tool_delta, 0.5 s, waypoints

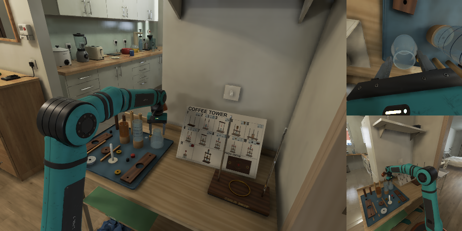R -72 580 946, 0 100 0, -100 0 1, 66. Base. Camera 676, 2 44 90, 100 -4 0

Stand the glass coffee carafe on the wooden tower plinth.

R500500500500500500473 B500500500
